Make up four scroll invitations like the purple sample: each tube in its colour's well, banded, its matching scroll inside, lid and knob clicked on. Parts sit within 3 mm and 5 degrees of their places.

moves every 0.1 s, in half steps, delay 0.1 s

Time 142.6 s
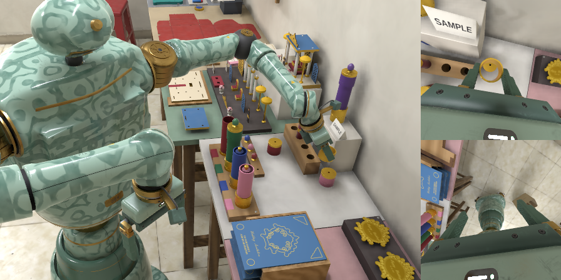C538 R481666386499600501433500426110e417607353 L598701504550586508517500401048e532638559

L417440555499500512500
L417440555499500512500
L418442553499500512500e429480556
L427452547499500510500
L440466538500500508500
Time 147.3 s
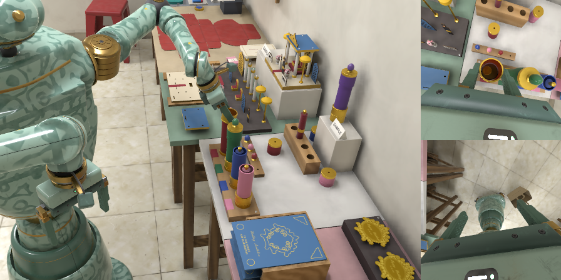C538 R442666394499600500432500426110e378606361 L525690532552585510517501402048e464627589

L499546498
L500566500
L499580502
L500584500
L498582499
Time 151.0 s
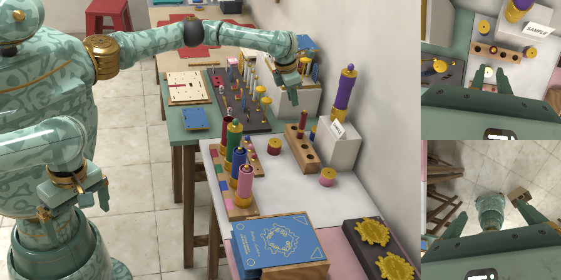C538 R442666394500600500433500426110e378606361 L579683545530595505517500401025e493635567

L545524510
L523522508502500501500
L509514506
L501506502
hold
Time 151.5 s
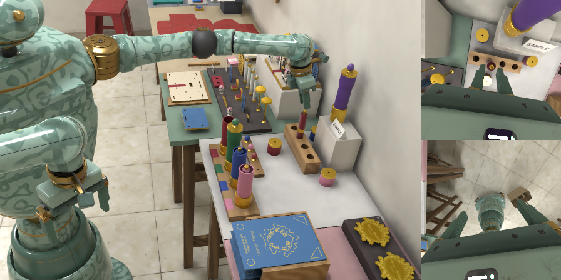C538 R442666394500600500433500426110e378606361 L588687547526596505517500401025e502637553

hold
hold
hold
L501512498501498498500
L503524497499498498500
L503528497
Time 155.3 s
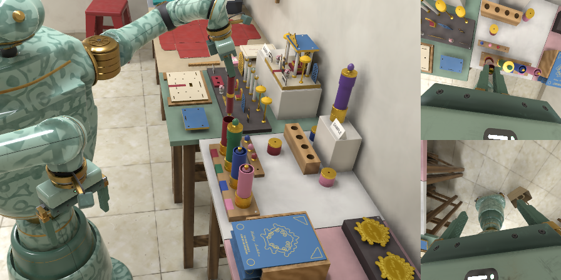C538 R442666394499600500433500426110e378607361 L524653533529596505518500402011e472630585

hold
hold
hold
hold
L503516497501500502500
L506536493
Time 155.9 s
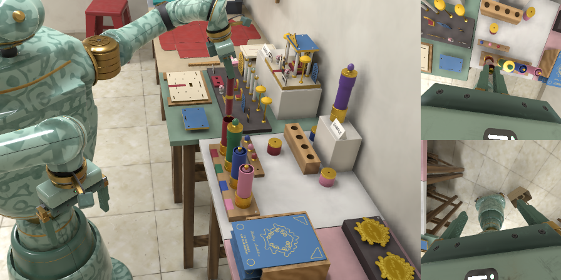C538 R442666394499600500433500426110e378607361 L524654532528596505518500402011e472630585

L505560495e498518501
L502574499500500500500
L498584499
L498588501
L498588499
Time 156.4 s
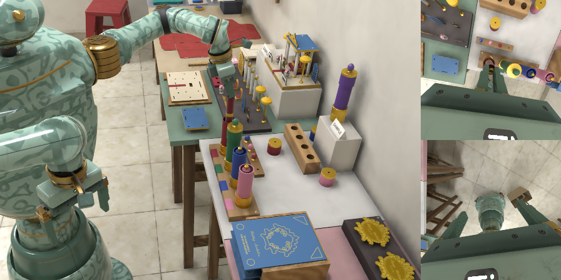C538 R442666394500600500432500426110e378606361 L525673532527596506518501402011e470633586

L498582499
L498566501e496510501
L498548501e498510499
L498528501
L499514502
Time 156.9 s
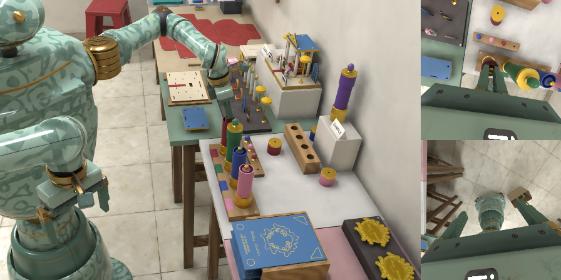C538 R442666394500600500433500426110e378607361 L524690532527596506518501402011e468635587

L500506500
hold
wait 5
L498500499
L496500499
L496502499
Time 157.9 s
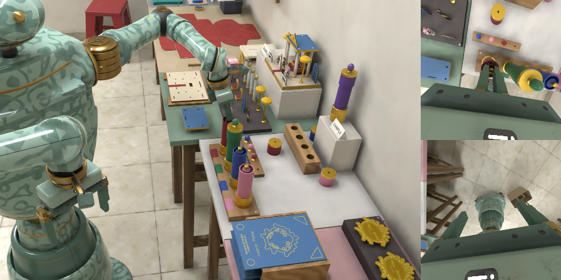C538 R442666394499600500432500426110e378607361 L524692532527596506518501402011e468636587

L498502499
L500502500
L500502500500500500514
hold
hold
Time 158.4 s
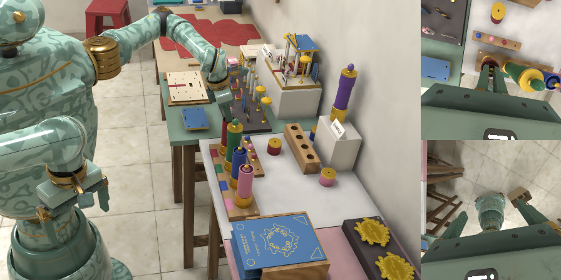C538 R442666394499600500433500426110e378607361 L524693531527596506518501402012e468635587

hold
hold
L500490500
L500480500500500500511
L498476501
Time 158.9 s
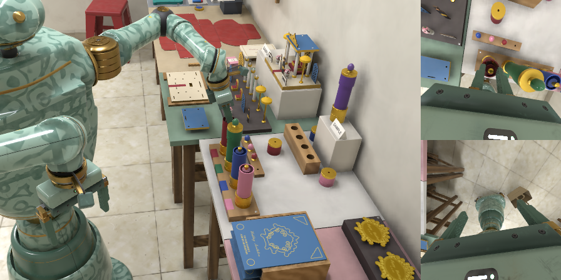C538 R442666394499600500433500426110e378607361 L524692531527596506518501402025e468635587

L498478501
hold
L500496500
hold
hold
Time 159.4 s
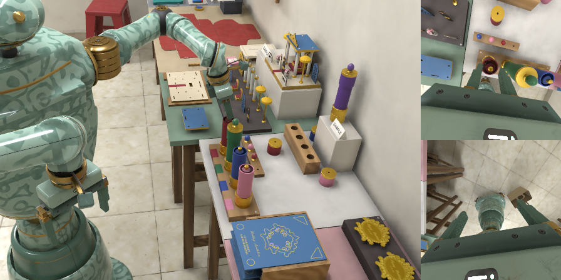C538 R442666394499600500432500426110e378607361 L524688531527596506518501402036e468635587

hold
hold
hold
hold
hold
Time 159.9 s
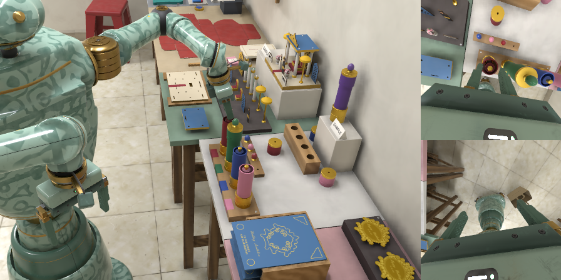C538 R442666394499600500433500426110e378607361 L524688531527596506518501402036e468635587

L500498500
hold
hold
L498490499
L498482499
L500484500
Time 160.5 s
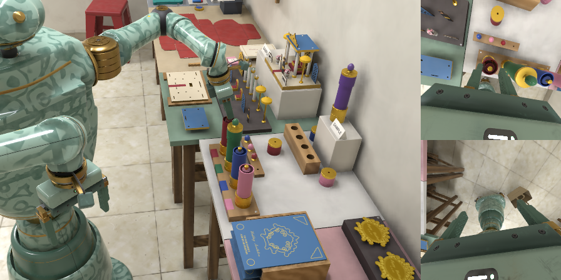C538 R442666394499600500433500426110e378607361 L524687531527596506518501402036e468635587

hold
hold
hold
B501502500
B505508500
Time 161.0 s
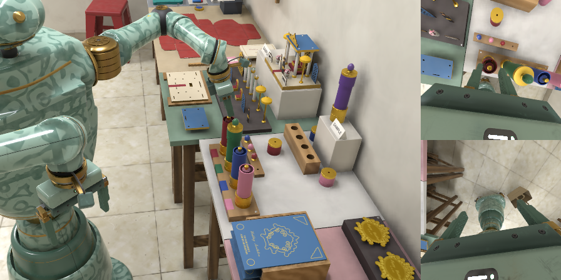C538 R442666394499600500433500426110e378607361 L524685531527596506518501402036e468635587

B512516500
B518524501
B522530501
B525535501
B526536501
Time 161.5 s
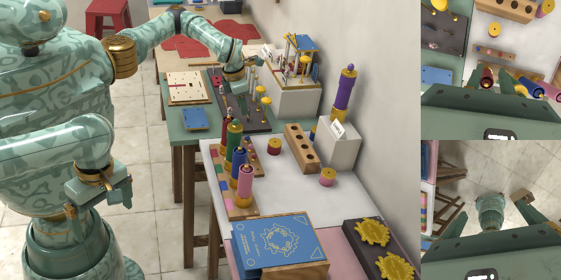C538 R456666397500600501433500426110e390607363 L538686534527596506518501402036e480635590

B525536501
B524533501
B520528501
B515521501
B509512500
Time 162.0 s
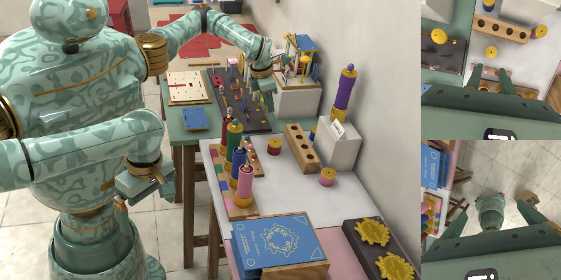C538 R477666402499600500433500426110e411607368 L558686539526596506519501402036e500635595

L494496500
hold
hold
hold
hold
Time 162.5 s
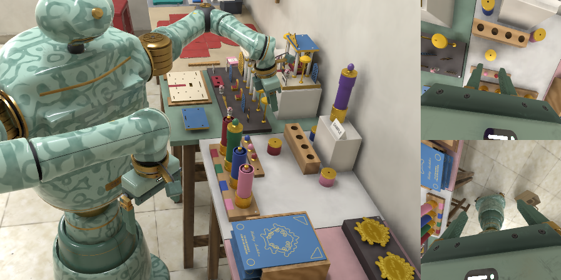C538 R479665402500600500433500426110e415607369 L560685540527596506519501402036e504634595

hold
hold
L505478495500496500504
L515458490501492498508
L529458477501484498500
